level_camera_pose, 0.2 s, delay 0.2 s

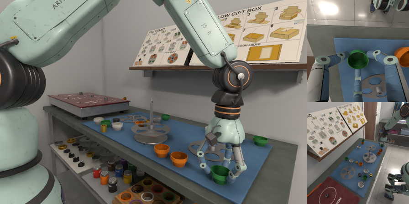R 189 251 405, 0 100 0, -32 0 95, 51, tips 0 -34 147, 29 16 147, -29 17 147. Base. Camera 291, 0 17 99, 100 -2 0
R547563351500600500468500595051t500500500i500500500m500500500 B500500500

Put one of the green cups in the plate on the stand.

R547562351500600500468500595033t500510497i489494496m512493496
